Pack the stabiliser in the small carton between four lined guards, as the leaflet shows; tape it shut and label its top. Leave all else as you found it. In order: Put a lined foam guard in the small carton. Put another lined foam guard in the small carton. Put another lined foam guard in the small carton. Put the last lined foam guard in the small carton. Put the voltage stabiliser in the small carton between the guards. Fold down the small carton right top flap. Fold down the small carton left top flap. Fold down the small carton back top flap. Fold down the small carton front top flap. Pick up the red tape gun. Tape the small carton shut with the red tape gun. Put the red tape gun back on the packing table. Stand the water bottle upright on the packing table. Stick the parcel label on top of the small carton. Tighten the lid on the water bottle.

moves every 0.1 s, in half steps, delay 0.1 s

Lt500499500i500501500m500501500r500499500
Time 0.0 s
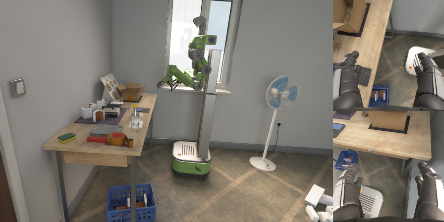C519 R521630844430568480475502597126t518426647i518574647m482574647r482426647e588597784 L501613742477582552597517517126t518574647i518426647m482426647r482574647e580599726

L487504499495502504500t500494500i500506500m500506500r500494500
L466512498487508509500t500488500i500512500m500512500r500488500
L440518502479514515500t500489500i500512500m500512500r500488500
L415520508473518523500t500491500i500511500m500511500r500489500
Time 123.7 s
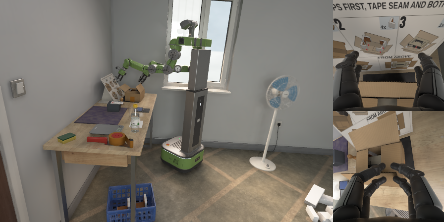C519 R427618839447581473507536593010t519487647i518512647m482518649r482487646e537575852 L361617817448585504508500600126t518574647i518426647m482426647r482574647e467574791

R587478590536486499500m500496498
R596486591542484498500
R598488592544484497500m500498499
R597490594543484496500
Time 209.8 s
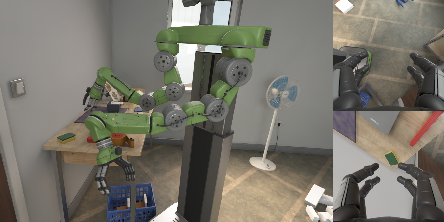C519 R381608546451587510546535418042t519471647i518529647m482529646r482471646e480586525 L463636403540585465434500425094t518555647i518445647m482445647r482555647e514577440

hold
B499499495
B498498487
B496497477
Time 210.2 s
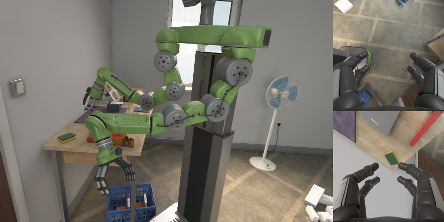C519 R381608547451587510545535418042t519471647i518529647m482529646r482471646e480586527 L462636404539585465434500425094t518555647i518445647m482445647r482555647e513577441

B494496468
B492494458
B490493450
B489492442
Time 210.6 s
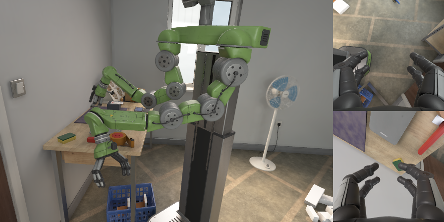C519 R386608564452587514538535414042t519471647i518529647m482529646r482471646e483586535 L455636414536585461428500431094t518555647i518445647m482445647r482555647e509577446

B488491436
B487490430
B485490425
B485490421
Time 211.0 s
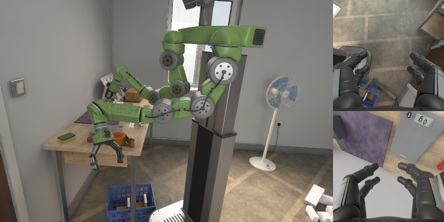C519 R405608605456587524519535408042t519471647i518529647m482529646r482471646e496586558 L441636443527585455415500448094t518555647i518445647m482445647r482555647e500577465

B484489418
B484489416
B483489415
B484489417
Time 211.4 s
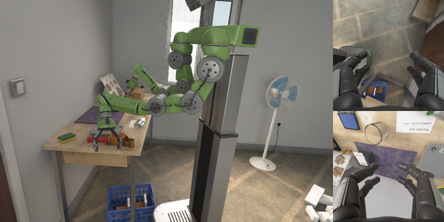C519 R432608640462587533499535406042t519471647i518529647m482529646r482471646e508586573 L433636475517585450406500467094t518555647i518445647m482445647r482555647e496577481

B484489419
B485490422
R502496497 B486490425
B487491430
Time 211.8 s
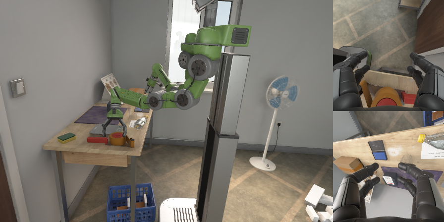C519 R476608675472587541474535410042t519471647i518529647m482529646r482471646e534586591 L433636515503585447400500493094t518555647i518445647m482445647r482555647e495577507

B488492437
B489493444
B491493452
B493494460
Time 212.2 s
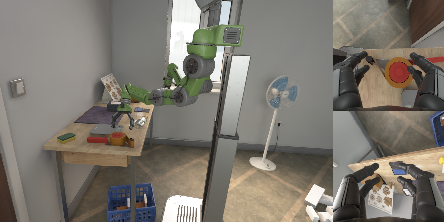C519 R509608691480587546459535416042t519471647i518529647m482529646r482471646e551586598 L439636542494585447401500511094t518555647i518445647m482445647r482555647e498577522

B495496470
B496497479
B498498489
B499497496
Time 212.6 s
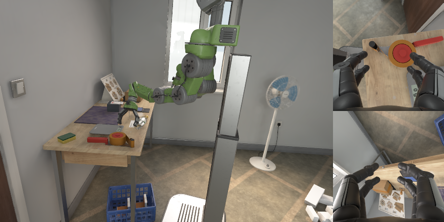C519 R525608697484587547452535420042t519471647i518529647m482529646r482471646e558586600 L443636553489585448402500519094t518555647i518445647m482445647r482555647e500577528

B500493500
B501484500
B501475500
B501467500
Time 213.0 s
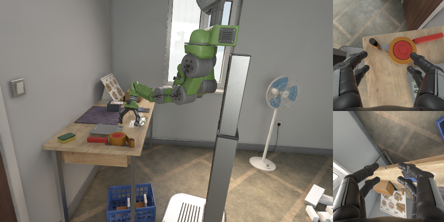C519 R527607700484586548452535420042t519471647i518529647m482529646r482471646e559586606 L444636557489585449402500519094t518555647i518445647m482445647r482555647e502577534

B501460500
B502454500
B502448500
B502445500
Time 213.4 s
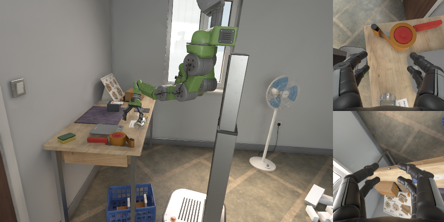C519 R531608715484587547452535420042t519471647i518529647m482529646r482471646e562586619 L448636572489585448402499519094t518555647i518445647m482445647r482555647e505577546

B502442500
B502441500
B502441500
B502443500
